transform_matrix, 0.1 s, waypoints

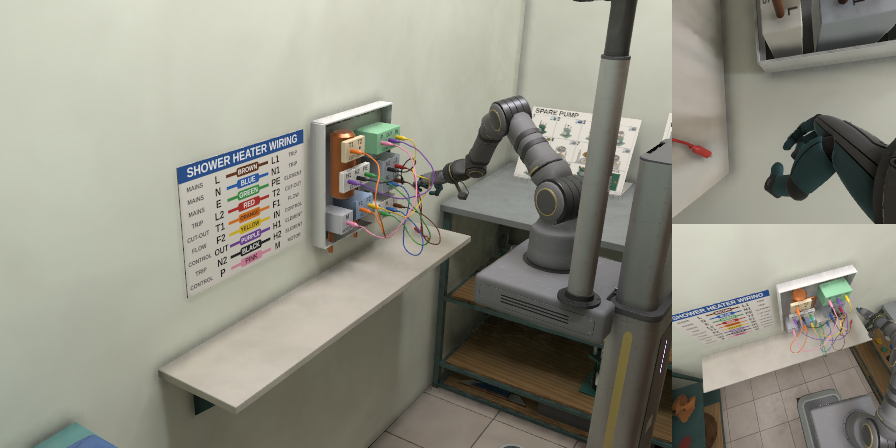R 598 -269 136, 49 -40 -78, 81 53 24, 12, tips 14 22 91, 14 57 91, 5 36 62. Base. Camera -478 1497 835, 59 -72 -37, -77 -63 1
matrix: -0.314 0.813 0.490 0.598 0.750 0.529 -0.398 -0.269 -0.583 0.243 -0.776 0.136; gripper: 0.012; thumb: 0.014 0.022 0.091; index: 0.014 0.057 0.091; middle: 0.005 0.036 0.062
base: 0.000 0.000 0.000

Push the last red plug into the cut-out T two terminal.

matrix: -0.552 0.654 0.518 0.610 0.579 0.747 -0.326 -0.269 -0.600 0.120 -0.791 0.095; index: 0.014 0.056 0.091
